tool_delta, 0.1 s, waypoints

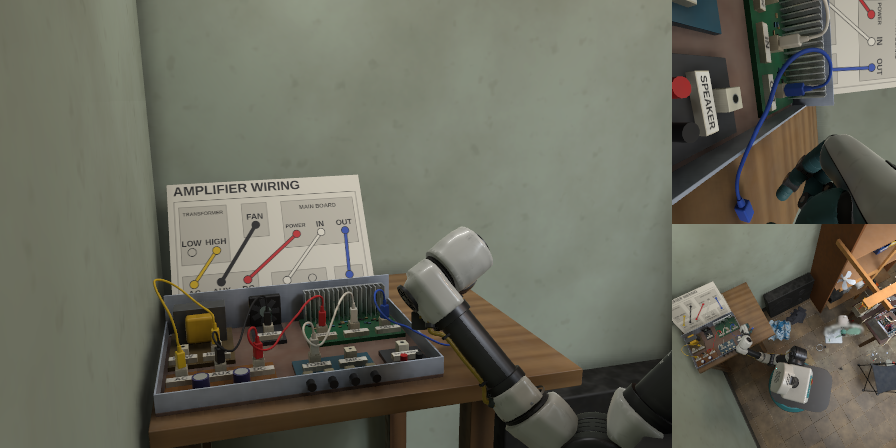R 203 385 913, 53 76 38, -58 0 81, 11, tips 15 28 125, 15 65 126, 6 44 74, -10 40 66, -21 39 60. Base. Camera 440, -1 22 98, 100 2 0

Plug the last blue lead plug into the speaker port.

R503501514499500501499t501500500i500500500m500500500r500500500l500500500 B500500500
